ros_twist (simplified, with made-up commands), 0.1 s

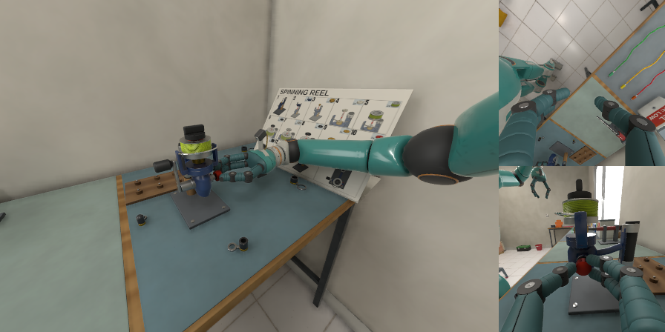R 452 -264 90, 17 98 -3, 98 -17 1, 14, tips 0 -16 144, 12 14 146, -12 17 146. L 291 339 335, 1 0 -100, 85 53 1, 47, tips 0 27 145, 12 -26 147, -12 -48 147. Base. Head -46 26. Camera 172 -66 272, 63 -65 -43, -72 -70 0

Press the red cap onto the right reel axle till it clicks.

right_twist: {linear: {x: 0.000, y: 0.000, z: 0.000}, angular: {x: 0.00, y: 0.00, z: 0.00}}
right_gripper: {position: 0.000}
right_thumb: {thumb_x: 0.000, thumb_y: 0.000, thumb_z: 0.000}
right_index: {index_x: 0.000, index_y: 0.000, index_z: 0.000}
right_middle: {middle_x: 0.000, middle_y: 0.000, middle_z: 0.000}
left_twist: {linear: {x: 0.000, y: 0.000, z: 0.000}, angular: {x: 0.00, y: 0.00, z: 0.00}}
left_gripper: {position: 0.047}
left_thumb: {thumb_x: 0.000, thumb_y: 0.000, thumb_z: 0.000}
left_index: {index_x: 0.000, index_y: 0.000, index_z: 0.000}
left_middle: {middle_x: 0.000, middle_y: 0.000, middle_z: 0.000}
cmd_vel: {linear: {x: 0.000, y: 0.000}, angular: {z: 0.00}}
head: {pan: 0.00, tilt: 0.00}
